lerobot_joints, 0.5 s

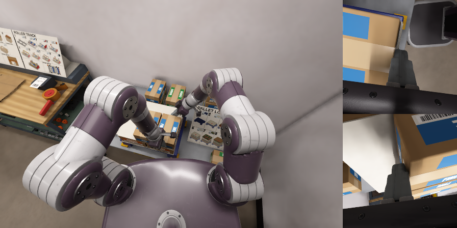R joints -7 34 45 75 61 40 -124, 455 -14 269, -2 56 -83, -97 17 14, 0. L joints -25 -3 68 106 75 11 25, 268 47 271, 1 -22 -98, -96 26 -7, 0. Torso joints 833. Base. Head 0 58. Camera 11 0 995, 53 0 -85, 0 -100 0
{"right_j1.pos": -7.1, "right_j2.pos": 34.2, "right_j3.pos": 44.9, "right_j4.pos": 75.3, "right_j5.pos": 61.2, "right_j6.pos": 39.7, "right_j7.pos": -123.7, "right_grip.pos": 0, "left_j1.pos": -24.7, "left_j2.pos": -3.4, "left_j3.pos": 68.2, "left_j4.pos": 106.5, "left_j5.pos": 75.3, "left_j6.pos": 11.4, "left_j7.pos": 24.7, "left_grip.pos": 0, "t1.pos": 833.3, "forward.pos": 0.0, "left.pos": 0.0, "turn_left.pos": 0.0, "pan.pos": 0.0, "tilt.pos": 58.1}

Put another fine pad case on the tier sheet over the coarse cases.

{"right_j1.pos": -5.8, "right_j2.pos": 27.9, "right_j3.pos": 41.8, "right_j4.pos": 79.8, "right_j5.pos": 56.3, "right_j6.pos": 42.2, "right_j7.pos": -117.1, "right_grip.pos": 0, "left_j1.pos": -25.6, "left_j2.pos": 0.8, "left_j3.pos": 45.8, "left_j4.pos": 123.0, "left_j5.pos": 66.9, "left_j6.pos": 11.4, "left_j7.pos": 33.1, "left_grip.pos": 0, "t1.pos": 833.2, "forward.pos": 0.1, "left.pos": -0.1, "turn_left.pos": 0.0, "pan.pos": -0.2, "tilt.pos": 58.0}
